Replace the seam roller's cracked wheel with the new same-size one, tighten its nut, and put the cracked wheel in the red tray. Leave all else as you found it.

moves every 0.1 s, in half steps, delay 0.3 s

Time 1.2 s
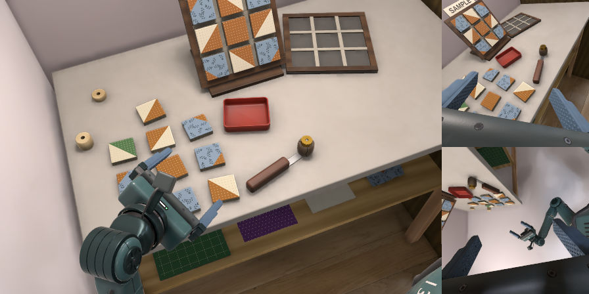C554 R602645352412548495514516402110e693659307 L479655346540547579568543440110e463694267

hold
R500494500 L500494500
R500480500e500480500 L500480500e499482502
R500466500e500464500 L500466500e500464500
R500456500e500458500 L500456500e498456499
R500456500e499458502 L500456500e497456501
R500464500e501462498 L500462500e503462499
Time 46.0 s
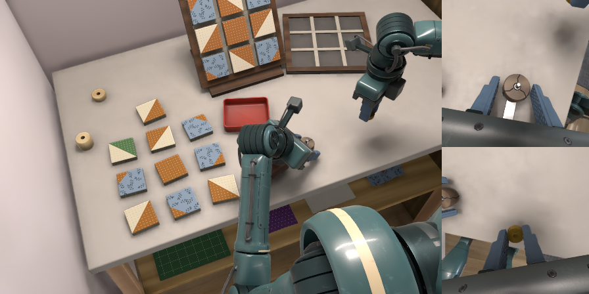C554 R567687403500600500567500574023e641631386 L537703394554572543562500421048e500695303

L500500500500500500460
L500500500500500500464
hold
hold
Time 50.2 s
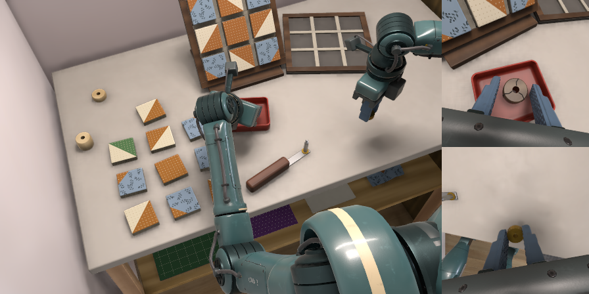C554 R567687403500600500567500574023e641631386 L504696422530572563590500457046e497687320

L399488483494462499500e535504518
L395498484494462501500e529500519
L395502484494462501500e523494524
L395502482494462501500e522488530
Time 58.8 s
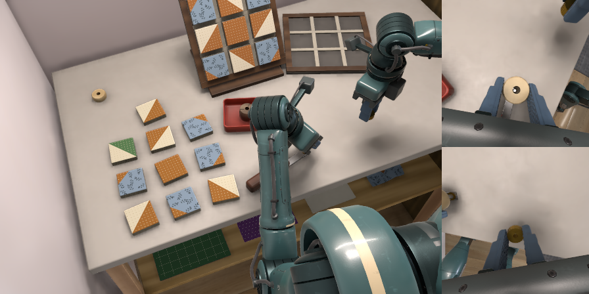C554 R567687403500600500567500574023e641631386 L537695394544583535562500422035e514694315

hold
hold
hold
L500508500
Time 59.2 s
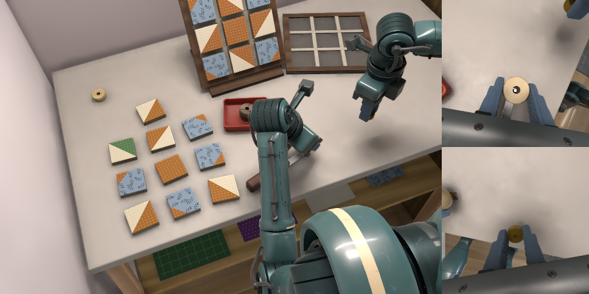C554 R567687403500600500567500574023e641631386 L537697394544583535562500422035e514694314

L500516500
L500520500
L500520500
L500520500
L500516500500500500515
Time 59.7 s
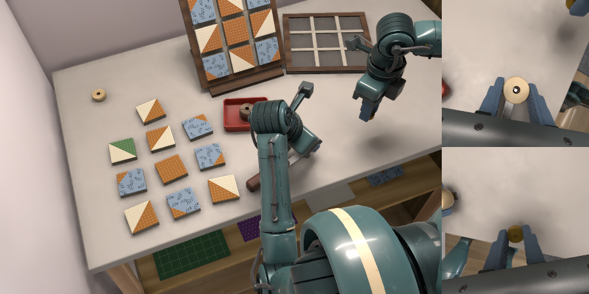C554 R567687403500600500567500574023e641631386 L537698394544583535562500422035e515695313

L500510500
hold
hold
hold
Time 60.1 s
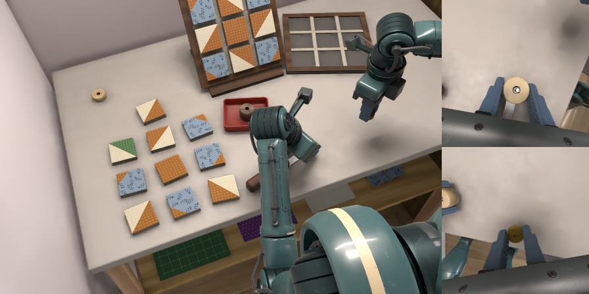C554 R567687403500600500567500574023e641631386 L537702395544583535562500422038e515695311

hold
L492490492502500498500
L483478486503502497500
L467470474506502493500
L451468464508502492500e458502470
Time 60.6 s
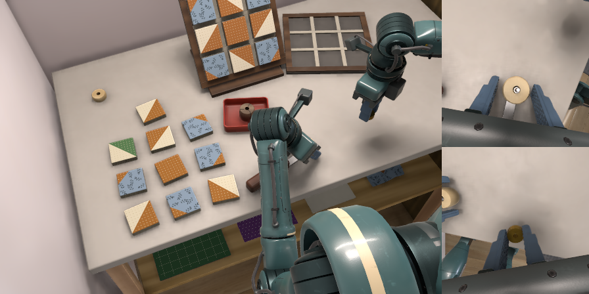C554 R567687403500600500567500574023e641631386 L537703394544583535562500422050e515696310

L437480453509504490500e422498447
L432492449509504488500e421494431
L435498452507502489500e451494435
L442500458506502491500e462492442
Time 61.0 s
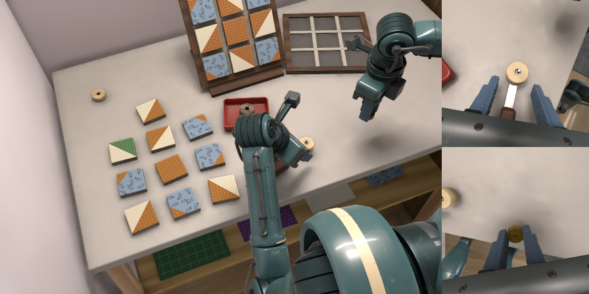C554 R567687403500600500567500574023e641631386 L528696388549578538561501421050e505696303

L456502467506502493500e460490450
L472502479503502495500e473492467
L488500491
hold
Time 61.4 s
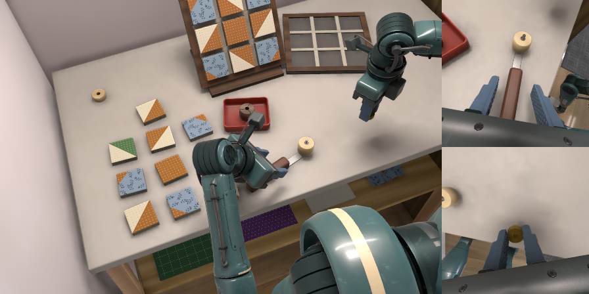C554 R567687403500600500567500574023e641631386 L515696378555573541560500420050e497695292

hold
hold
R488500497500498500500 L502516502500500500492
R471500491500494500500 L505532505
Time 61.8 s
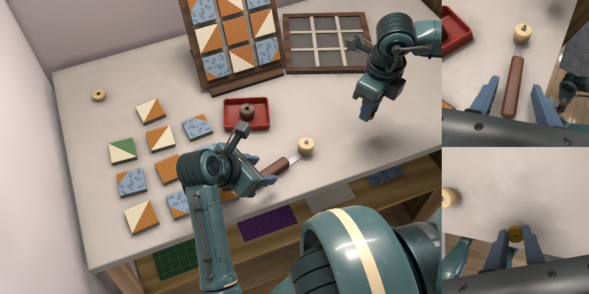C554 R567687403500600500567500574023e641631386 L512696376557571542559500419050e493693288

R452502487500490500500 L503536503
R435502481500486500500 L502530502500500500460
R423502476500484500500 L500518500500500500460
R418502475500484500500 L500506500500500500467
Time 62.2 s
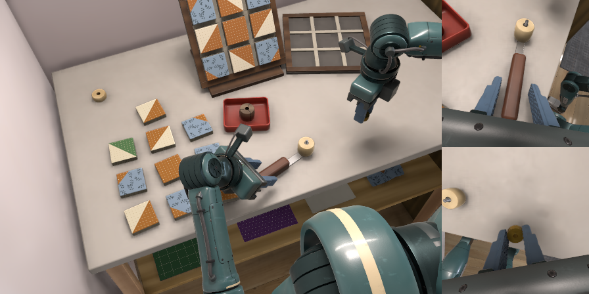C554 R563687402500600500565500576023e638631386 L512701376557571541559500419042e494694287

R417502477500484502500
R423504478500484502500
R442512483500486500500
R461520489502490500500
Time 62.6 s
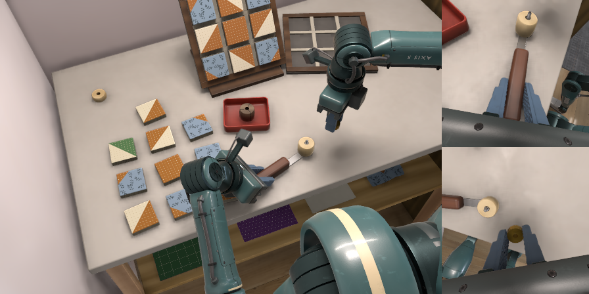C554 R546688397500600500555500583023e622631384 L512704376557571541559500419024e495694286

R479524495
R492524498
R498514500 L500500500
R500504500
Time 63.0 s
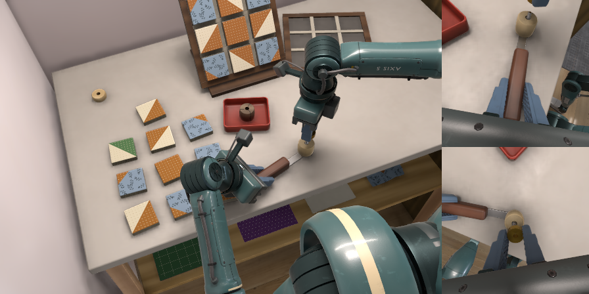C554 R534691394500600500547500588023e609632381 L512704376557571541559500419023e495694286

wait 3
R502502500
R502506500
R502512500
R500516500
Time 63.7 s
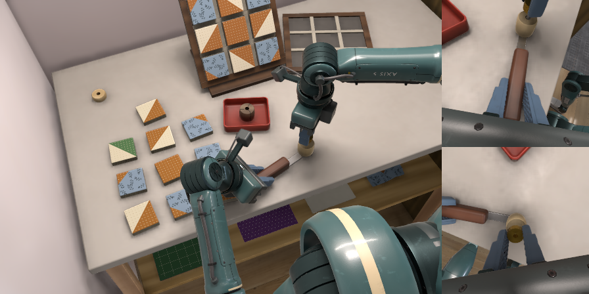C554 R534694394500600500547500588023e608633380 L512704376557571541559500419023e495694286

R500510500
hold
hold
R500500500498546500500
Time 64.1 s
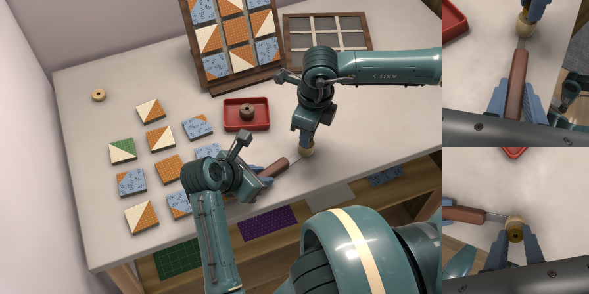C554 R534696394500600500548500588023e608635380 L512704376557571541559500419023e495694286

R500500500498594500500
R500500500500608500500
R500500500500608502500
R500500500498608502500e502514498
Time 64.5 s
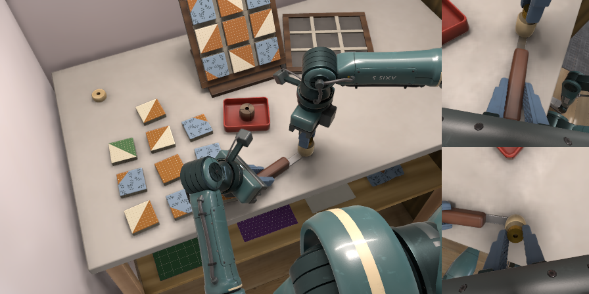C554 R534696394500600500560500580023e608635380 L512704376557571541559500419023e495694286

R500500500498610502500
R500500500498610502500
R500500500498608502500
R500500500498608502500
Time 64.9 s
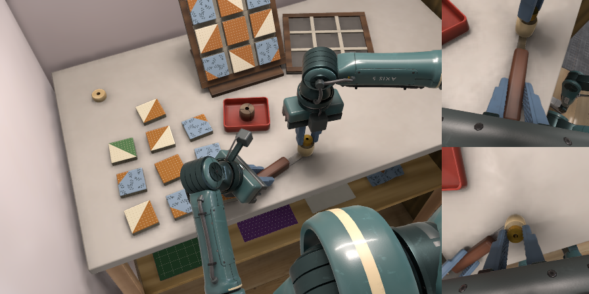C554 R534696394500600500599500510023e608637380 L512704376557571541559500419023e495694286

R500500500500610500500
R500500500500610500500
R500500500500608500500e499518496
R500500500500610500500
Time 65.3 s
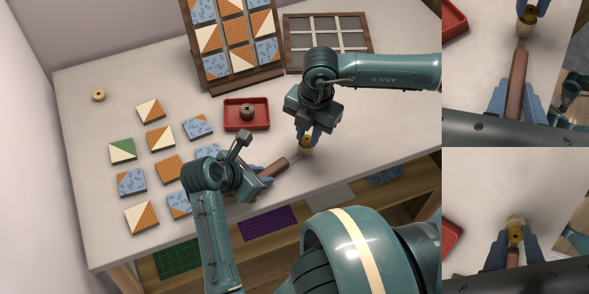C554 R534696394500600499574500433023e608638379 L512704376557571541559500419023e495694286

R500500500500610500500
R500500500498608500500
R500500500498608500500
R500500500498610500500
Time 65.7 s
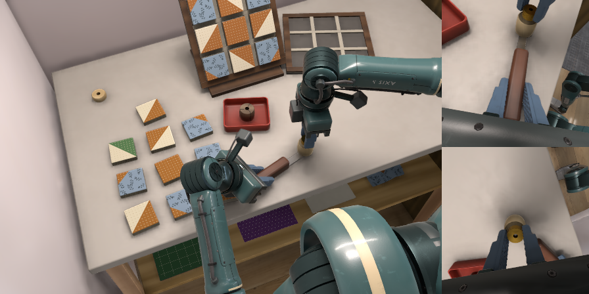C554 R534696394500600500499500400023e609641379 L512704376557571542559500419023e495694286

R500500500498610502500
R500500502498610502500
R500500502498610502500
R500500502498610502500
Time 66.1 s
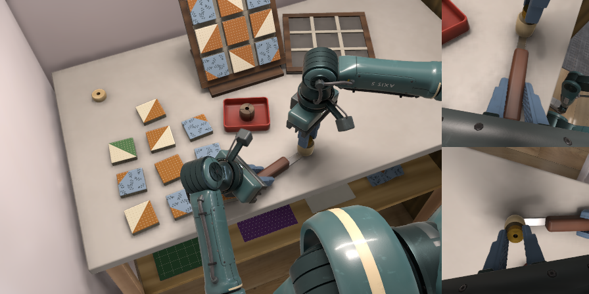C554 R534697394500600500426500433023e608643378 L512704376557571541559499419023e495694286

R500500502500608500500
R500500502500608500500e496520491
R500500502500610502500
R500500502500610502500
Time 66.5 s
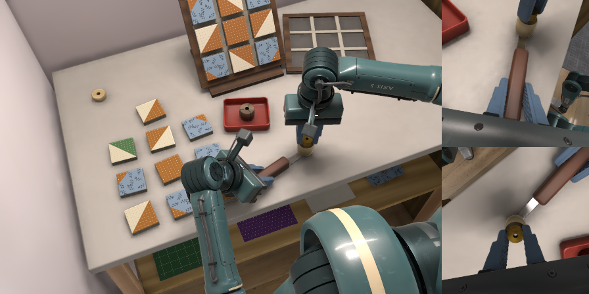C554 R534697394500600500402500521023e607647376 L512704377557571542559500419023e495694286

R500500502500602500510
R500500502500564500509
R500500500
R500500498500502500500
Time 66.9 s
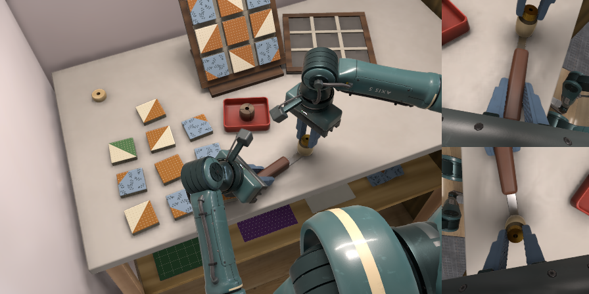C554 R534697394500600500441500581023e607650375 L512704377557571542559500419023e495694286

R500500498500492500500
R500500500500454500500
R500500500500412500500
R500500498500394500500
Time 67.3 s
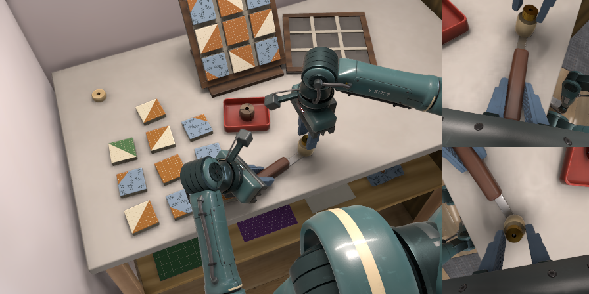C554 R534697394500600500467500594032e606651374 L512704376557571541559500419023e495694286

R500500500500390500500
R500500500500390500500
R500500500500392500500
R500500500500392500500e503492503
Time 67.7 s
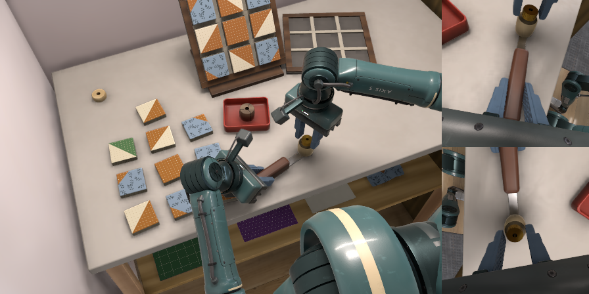C554 R534697394500600500422500562032e607648376 L512704376557571541559500419023e495694286

R502500500502390500500
R500500500502390500500
R500500500500392500500
R500500500500392500500
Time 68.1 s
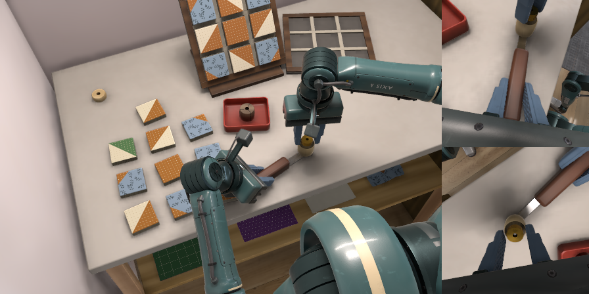C554 R534697394500600500401500484032e608645377 L512704376557571541559500419023e495694286

R500500500500390500500
R500500500500390500500
R500500500500392500500
R498500500500392500500
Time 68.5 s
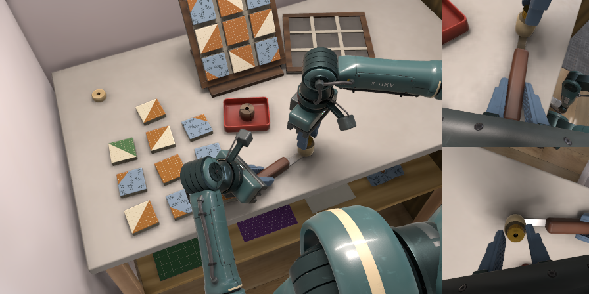C554 R534697394500600500446500416032e608642378 L512704376557571541559500419023e495694286

R500500500500390500500
R500498500500390502500e502496502
R500500500500390502500
R500502500500390500500
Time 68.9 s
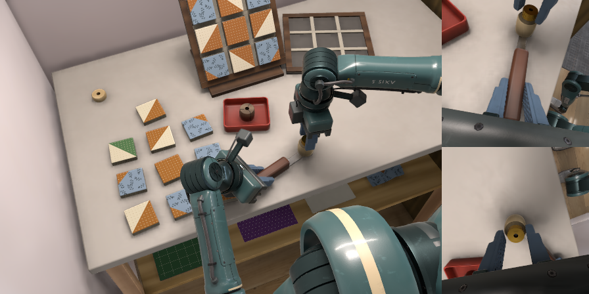C554 R534697394500600500526500404032e608639379 L512704376557571541559500419023e495694286

R500500500502392500500
R498500500500392500500
R500500500500390500500
R500500500500390500500
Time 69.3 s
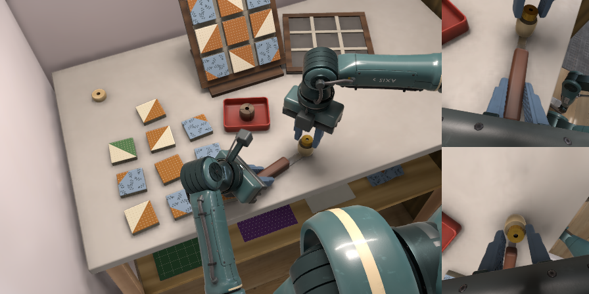C554 R534697394500600500594500465032e608637380 L512704376557571541559500419023e495694286

R500500500502392500500
R500500498502392500500
R500500500500398500500
R500500500500436500500
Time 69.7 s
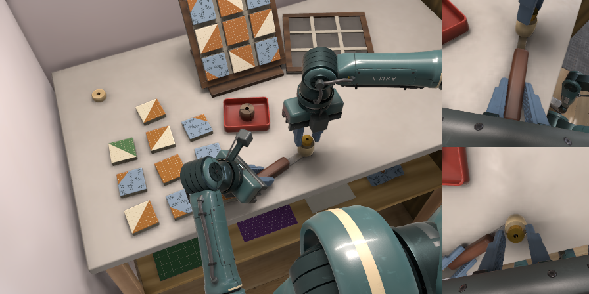C554 R534697394500600500589500546032e608635380 L512704376557571541559500419023e495694286

R500500500
hold
R500500500500500500468
hold
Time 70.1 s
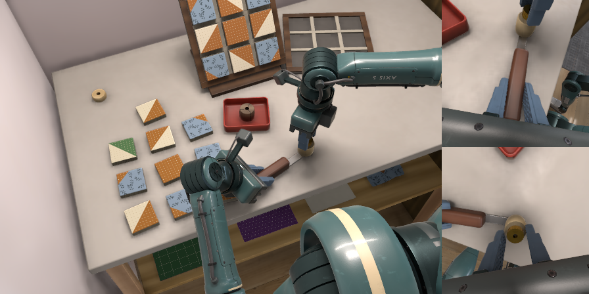C554 R534697394500600500548500588032e608634380 L512704376557571541559500419023e495694286

hold
hold
hold
hold
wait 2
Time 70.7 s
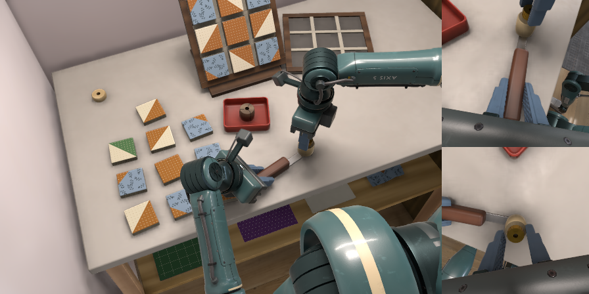C554 R534697394500600500547500588032e608634380 L512704376557571541559500419023e495694286

hold
hold
R500500500500546500500e500512498
R500500500498594500500
R500500500498608500500
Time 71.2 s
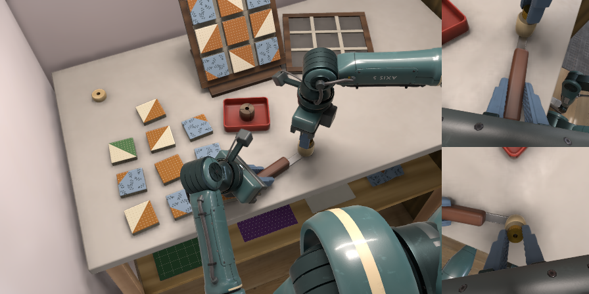C554 R534697394500600500547500588022e608634380 L512704376557571541559500419023e495694286

R500500500500608500500
R500500500500610500500
R500500500498610500500
R500500500498610500500
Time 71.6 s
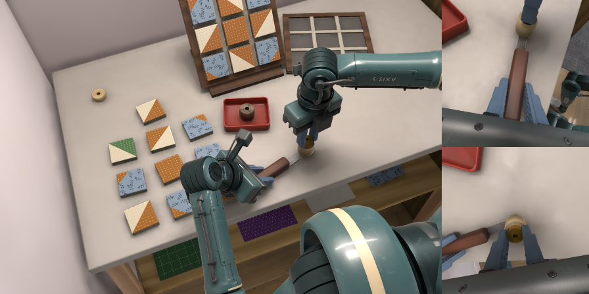C554 R534697394500600500591500540022e608636380 L512704376557571541559499419023e495694286

R498500500500610500500
R498500500500608500500
R500500500500608502500
R500500500500610502500
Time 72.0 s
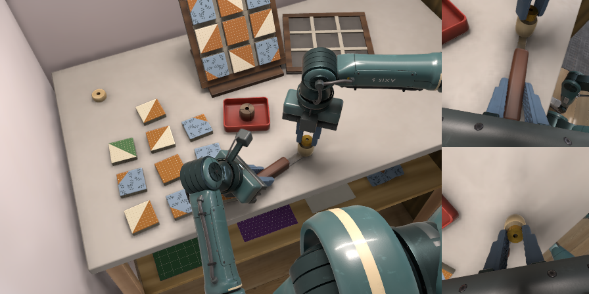C554 R534697394500600500586500449022e608638379 L512704376557571541559500419023e495694286

R500500500500610500500e501516496
R498500500498608500500
R500500500500610502500
R500500500500610502500
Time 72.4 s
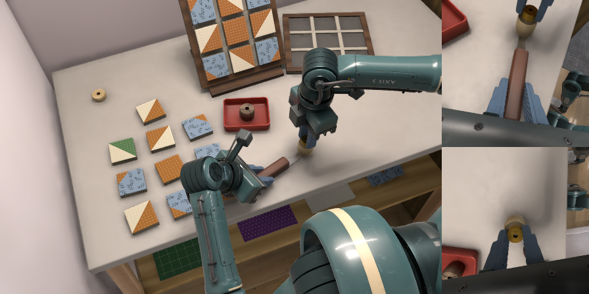C554 R534697394500600500530500405022e608639379 L512704376557571542559500419023e495694286

R500500502500608500500
R500500502498610500500
R500500500498610500500
R500500500500608500500
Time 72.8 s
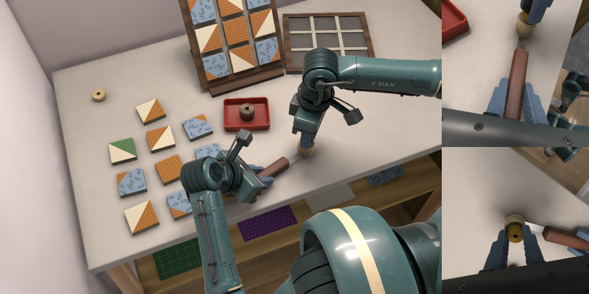C554 R534697394500600500450500414022e608642378 L512704376557571542559500419023e495695286

R500500500500610500500e500520492
R500500500500610502500
R500500502500608502500
R500498502498610502500
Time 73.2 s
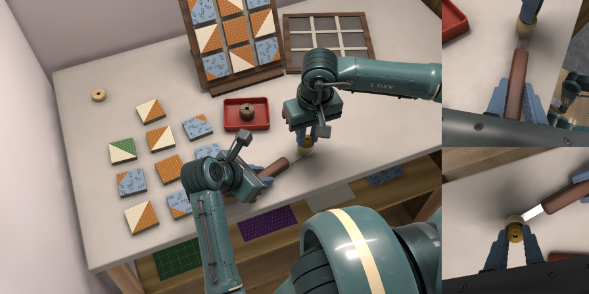C554 R534697394500600500400500490022e608646377 L512704376557571542559500419023e495694286

R500498502498610502500
R500500502500610500500
R500500500500602500510
R502498500500562500500
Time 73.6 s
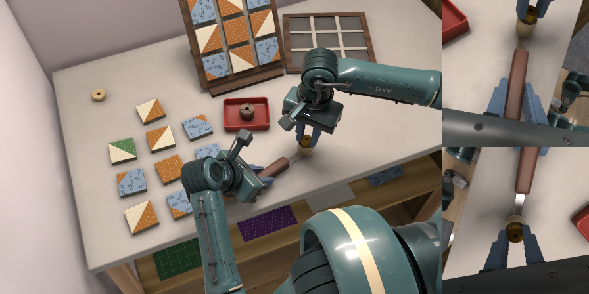C554 R534697394500600500420500559022e607648376 L512704377557571542559500419023e495694286

R500500500500520500500
hold
R500500498500492500500
R500500498500452500500
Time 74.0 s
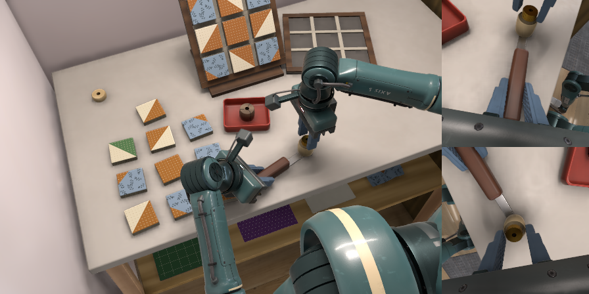C554 R534697394500600500466500594032e607651375 L512704376557571541559500419023e495694286

R500500500500412500500
R500500500502394500500
R500500500502392500500
R500500500500390500500
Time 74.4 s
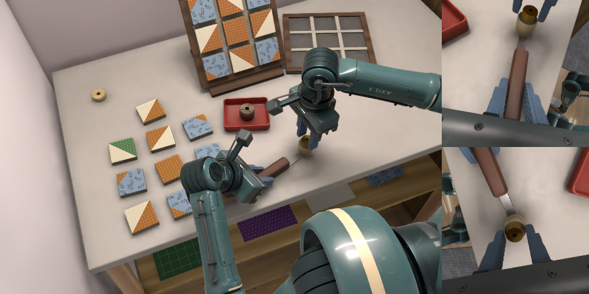C554 R534697394500600500444500583032e607650375 L512704376557571541559500419023e495694286

R500500502500390500500e501490504
R500500500500392500500
R500500500500392500500
R500500500502390500500
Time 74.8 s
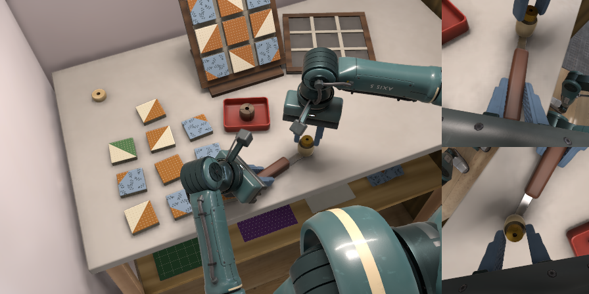C554 R534697394500600500401500514032e608646377 L512704376557571541559500419023e495694286

R500500500502390500500
R498500500500392500500
R500500500500392500500
R500500498500390500500
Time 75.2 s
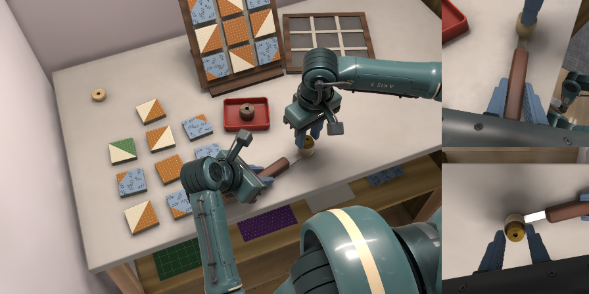C554 R534697394500600500423500436032e608643378 L512704376557571541559500419023e495695286

R500500500500390500500
R500500500500390500500
R500500500500390500500e500498500
R500500500500392500500
